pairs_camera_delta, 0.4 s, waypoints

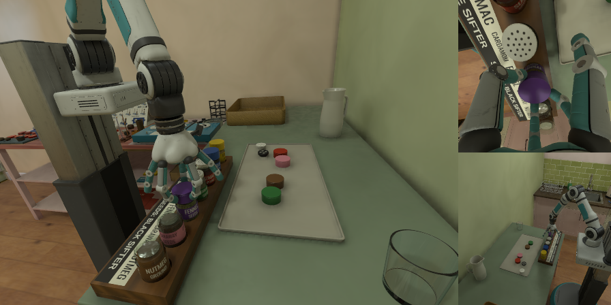R -110 88 508, 9 91 40, 17 38 -91, 55, tips 0 -34 146, 91 -30 144, 21 28 146, -21 29 146, -91 -29 145. Base. Camera 390, -9 -91 -40

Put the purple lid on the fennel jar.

position x=+0 y=-16 z=-16 grip=+16 thumb thumb_x=+0 thumb_y=-10 thumb_z=+0 index index_x=+10 index_y=-3 index_z=-6 middle middle_x=+5 middle_y=+7 middle_z=+0 ring ring_x=-5 ring_y=+8 ring_z=+0 little little_x=-10 little_y=-3 little_z=-6 | base forward=+0 left=+0 turn_left=+0.0
